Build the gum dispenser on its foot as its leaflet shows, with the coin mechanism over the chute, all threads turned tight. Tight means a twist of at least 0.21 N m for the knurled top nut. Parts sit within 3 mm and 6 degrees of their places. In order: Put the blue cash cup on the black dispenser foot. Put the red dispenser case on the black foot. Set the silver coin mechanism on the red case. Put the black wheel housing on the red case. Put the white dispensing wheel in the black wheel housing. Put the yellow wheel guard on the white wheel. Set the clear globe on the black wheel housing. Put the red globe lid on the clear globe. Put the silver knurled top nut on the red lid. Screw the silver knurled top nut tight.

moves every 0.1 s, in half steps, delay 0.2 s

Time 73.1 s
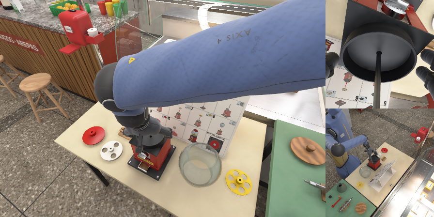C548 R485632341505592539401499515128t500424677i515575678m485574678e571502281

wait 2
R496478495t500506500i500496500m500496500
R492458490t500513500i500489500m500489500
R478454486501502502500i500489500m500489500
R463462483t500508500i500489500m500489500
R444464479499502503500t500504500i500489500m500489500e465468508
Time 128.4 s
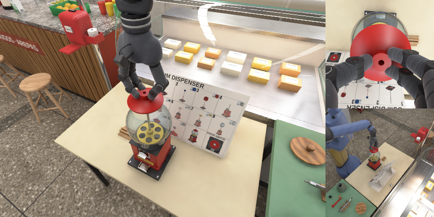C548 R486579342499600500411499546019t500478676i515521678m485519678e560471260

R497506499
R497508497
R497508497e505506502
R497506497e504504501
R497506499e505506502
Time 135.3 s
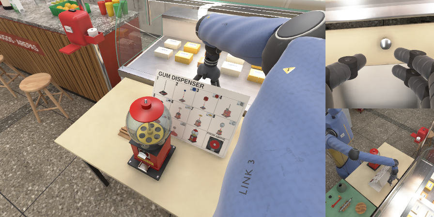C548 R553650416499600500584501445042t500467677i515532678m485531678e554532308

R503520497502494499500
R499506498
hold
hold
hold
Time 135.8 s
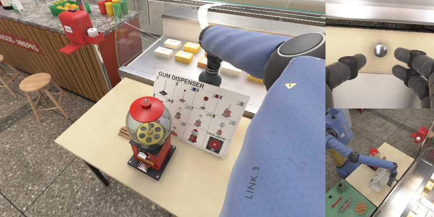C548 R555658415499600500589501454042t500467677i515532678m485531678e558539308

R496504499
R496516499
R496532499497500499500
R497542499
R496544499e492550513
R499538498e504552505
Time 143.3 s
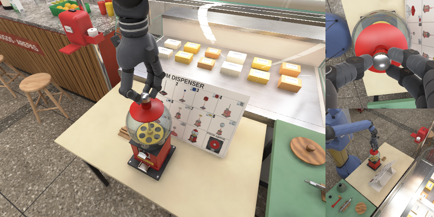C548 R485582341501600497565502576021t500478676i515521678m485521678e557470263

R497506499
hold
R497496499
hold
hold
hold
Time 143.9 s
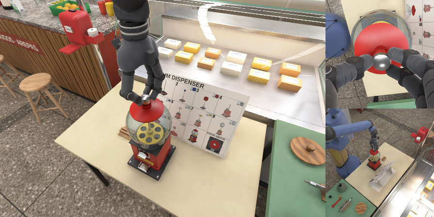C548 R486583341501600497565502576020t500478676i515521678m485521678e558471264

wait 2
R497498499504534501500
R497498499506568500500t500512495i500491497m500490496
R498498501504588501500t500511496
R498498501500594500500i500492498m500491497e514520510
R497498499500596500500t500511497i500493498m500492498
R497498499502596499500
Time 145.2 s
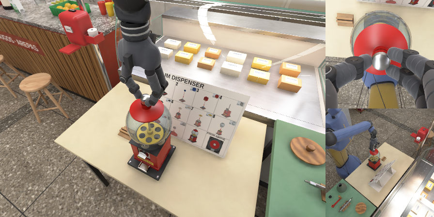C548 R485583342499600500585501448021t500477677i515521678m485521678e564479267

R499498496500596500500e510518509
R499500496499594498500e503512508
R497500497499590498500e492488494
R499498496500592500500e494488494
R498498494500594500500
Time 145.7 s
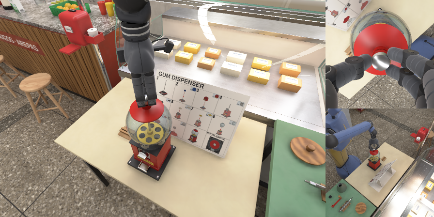C548 R486583342500600500522500402021t500477677i515521678m485521678e566483269

R499500496500594500500
R499500496498592501500e504512507
R496498495498590501500e491486492
R496498495500592500500e494488494
R496498495500594500500
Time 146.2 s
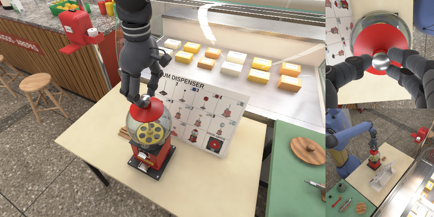C548 R486583342499600500433500426021t500477676i515521678m485521678e567483269

R496500495500596500500e510518509
R497500497500592500500
R494498496500588500500e497496499
R494498496498592501500e494488494
R494498496500596500500e500500500
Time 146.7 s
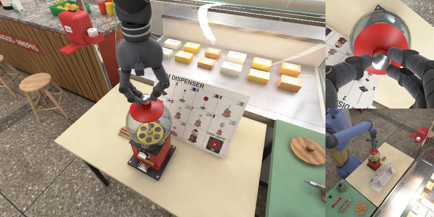C548 R486583342500600500400500503021t500477676i515521678m485521678e567483269

R495500498500594500500
R495500498501592502500e511520509
R495500498501590502500e500494494
R495498498500592500500e495486491
R495498498500594500500
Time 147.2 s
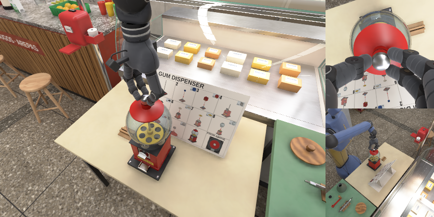C548 R486583342500600500439500579021t500477676i515521678m485521678e566483269

R496500499500582500500e508510504
R496498499501554502500e499496496
R494498500502532499500e495486491
R494498502502522499500e493488492
R494498502502522499500
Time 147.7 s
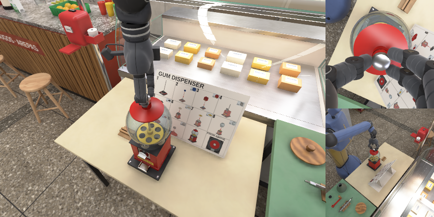C548 R486583341500600499503501600021t500477676i515521678m485521678e565480268

R494498502501522502500
R494498502501522502500
R492498503502520499500e524546526
R494496502502514499500e535572541
R496498501500506500500
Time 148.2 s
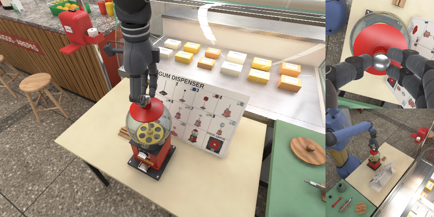C548 R486583341500600500524500597021t500477677i515521678m485521678e565479267

hold
Ri500497499m500495498
hold
R497496499500500500500
hold
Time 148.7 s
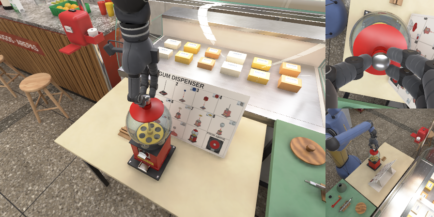C548 R486583342500600500529500596021t500477677i515520678m485521678e569488272

hold
hold
R497496499500500500500
hold
hold
hold
R497496499500500500500
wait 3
R496498499502498499500e499494496
R494498502502490499500t500504498i500498499m500497499e492480490
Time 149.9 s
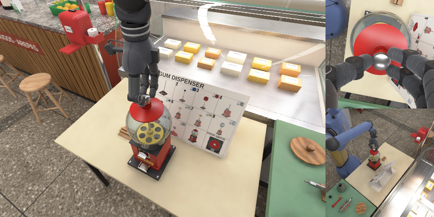C548 R486583341499600499530501596021t500477677i515521678m485521678e569488272

R494498502502462499500t500499500i500501500m500501500
R496498501502434499500t500498500i500502500m500502500
R496498501500416500500t500498500i500503500m500503500
R498498501500406500500t500497500i500505500m500504500e497490492
R497498499500402500500
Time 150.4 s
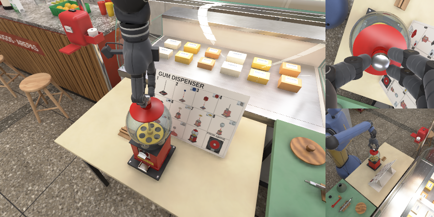C548 R486583342500600500504500600025t500475677i515522678m485522678e567485270

R499496498500404500500i500502500e494486489
R497496499500402500500
R497496499501402497500
R497498499501404497500e493486492
R497498499500402500500
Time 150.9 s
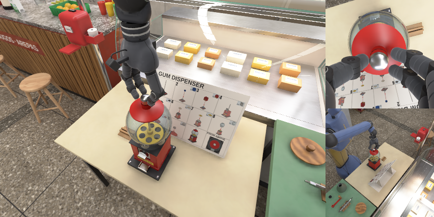C548 R486583342499600500424500565032t500471677i515526678m485526678e566481268

R497498499500404500500e492484490
R497498499500404500500
R497496499499402498500
R496496499500402500500i500501500m500501500e489484491
R496498499502404499500
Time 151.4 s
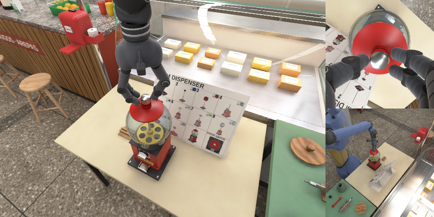C548 R486583342499600500401499489032t500472677i515526678m485526678e563476265

R497498499502404499500
R497496499499404498500e489484491
R497498499499404498500
R495498498500402500500e488482489
R497498497500404500500
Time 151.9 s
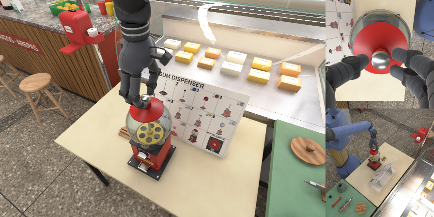C548 R486583342500600500456500410033t500472677i515527678m485527678e559471263

R497496497502404499500e487482487
R497496499502404499500
R497496499500404500500e484482491
R495498498500404500500
R495498498500404500500
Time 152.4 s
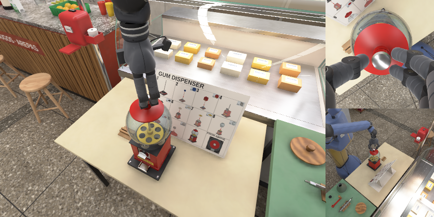C548 R485583342500600500544500410033t500472677i515527678m485527678e555466260

R497498497500404500500e482482489
R499498498500402500500
R497496497502402499500
R497496497502404499500e479480488
R497496499500404500500
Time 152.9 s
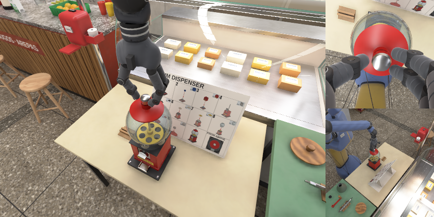C548 R485583342500600499598500480033t500472677i515527678m485527678e550460256

R497496499500404500500
R499498498500404500500
R499498496502406499500e475480488
R499496496502418499500
R497496497499452498500
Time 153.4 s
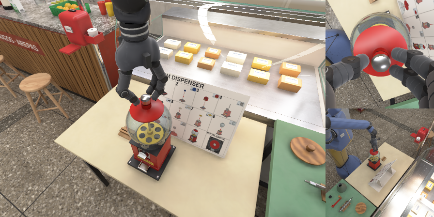C548 R485583342499600500576501565033t500472677i515527678m485527678e544455253

hold
R498498501500498500500
hold
hold
hold
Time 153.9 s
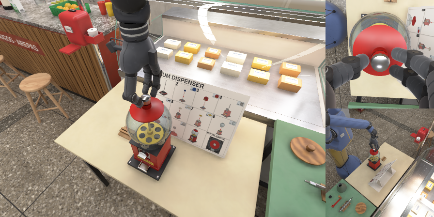C548 R485583342500600500545500589033t500472677i515527678m485527678e540452251

hold
R495498498
R495498498
hold
hold
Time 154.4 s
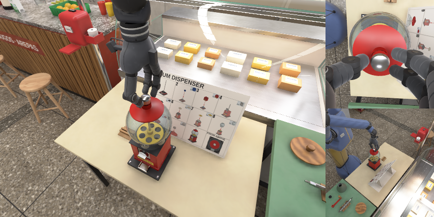C548 R485583342500600500545500589033t500472677i515527678m485527678e540452251

R499498498500502500500t500506500i500496500m500495500e513510506
R501498497500504500500e522516509
R501498497500504500500t500506500i500496500m500495500e525518511
R499498498500504500500t500500499i500496500m500495500e521518512
R497498499t500500499i500496500m500495500e520520514
R497498499500508500500i500496500m500500499e527526516
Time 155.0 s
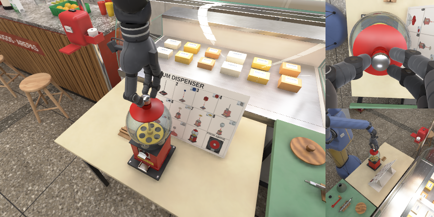C548 R486583341499600500547501588026t500475677i515524678m485523678e543454252

R497498497500536500500i500496501m500501500e535532522
R497498497500568500500t500503499i500499500m500497499
R497498499500588500500t500506498i500498498m500493498
R495498498499594498500t500510497i500494497m500491498
R495498498500596500500t500510497i500493497m500492498e516524516
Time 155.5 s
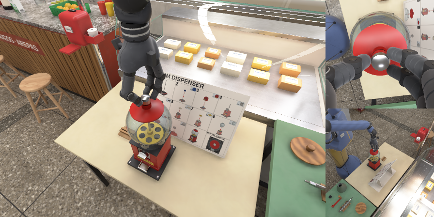C548 R486583342499600500570501572024t500474677i515520679m485522678e551460256

R496498499500596500500
R497498499500598500500m500491497
R497498499500598500500e518524517
R497500499500598500500
R497498499500598500500e515522514
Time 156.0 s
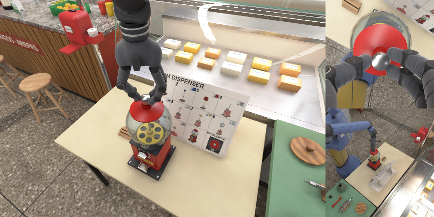C548 R486583342500600500599500490021t500476676i515520678m485521678e556466260

R497498499500598500500
R497498497500596500500e515522514
R497498497500592500500e507510508
R497498497500588500500e501504504
R497498497500590500500
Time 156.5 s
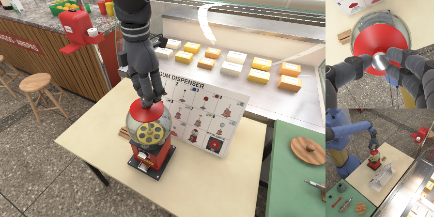C548 R486583342499600500553500415021t500476676i515520677m485520678e560472263

R497498499500596500500e513520513
R497500499498596501500
R497500497500598500500e513522513
R497498499500600500500
R497498497500598500500e513522513
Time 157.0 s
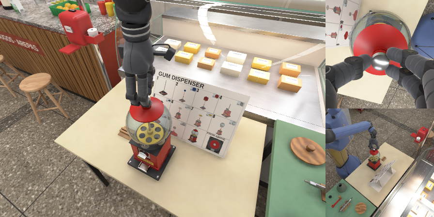C548 R486583342500600500469500405021t500476676i515520677m485520678e562475264

R497500499498598501500
R497500497500598500500e510520511
R495500498500598500500
R497500497500598500500e510520511
R497500499500598500500i500495499m500493498
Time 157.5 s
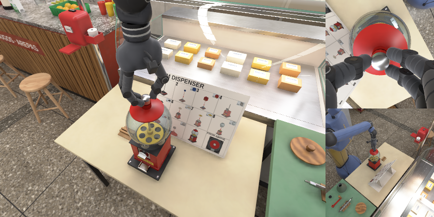C548 R486583342500600500409499459021t500476676i515520677m485520678e565479267

R497500497500598500500e511520509
R497500497501596502500e504502499
R496498499501590502500e497488491
R495498498500588500500e499496498
R496500499500592500500
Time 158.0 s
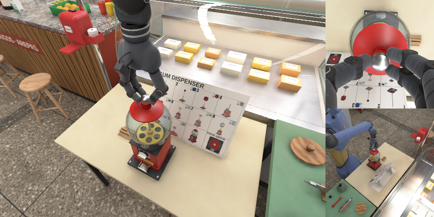C548 R486583342500600500416500555021t500476676i515520678m485520678e566482268

R496500499501596502500e511520509
R497500499501596502500e506504498
R497500497500592500500
R495500498500570500500e506510504
R497500499500532500500
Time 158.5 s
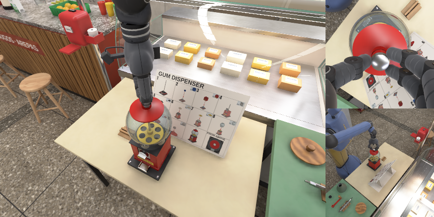C548 R486584342500600500488500599021t500476676i515519678m485520678e566482268

R497500499500508500500
hold
hold
R497498499500500500500
hold
hold
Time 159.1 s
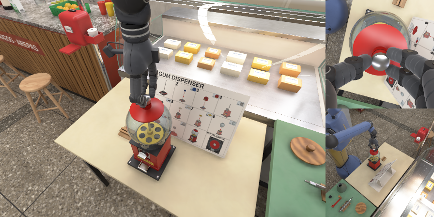C548 R486584342500600500520500598021t500476676i515520678m485520678e566483269

hold
R497498499500500500500
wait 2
Rm500491497
Rt500506498i500496499m500494498
R497498499502496499500t500502500i500499500m500498500e501496496
R497500499502486499500t500499500i500501500m500501500e497488491
R497500499500460500500t500498500i500503500m500503500
R497500499500434500500t500497500i500504500m500504500e497490492
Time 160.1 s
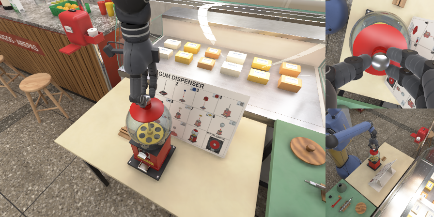C548 R486583342500600500520500598022t500476676i515520678m485520678e566482269

R497498499500416500500t500497500i500503500m500504500
R497496499500406500500e494484489
R497496499500404500500i500503500m500503500
R497496499500404500500e492486490
R497498499500406500500
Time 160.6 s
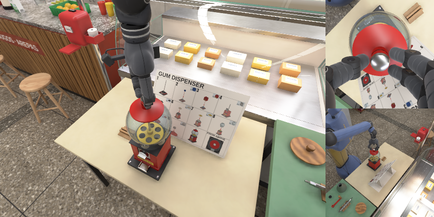C548 R486584342500600500460500592030t500472677i515524678m485525678e564478266

R497496499502404499500i500501500e492484490
R499498498502404499500
R497496499500406500500e490484491
R497498499500406500500
R496498499500404500500e486482490
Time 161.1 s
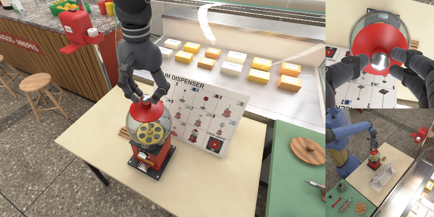C548 R486584342499600500403499525033t500471677i515527678m485527678e561473264

R497498499501404497500
R496496499502404499500
R497498499500404500500e489484491
R497498499500404500500
R497496499502404499500e482480489
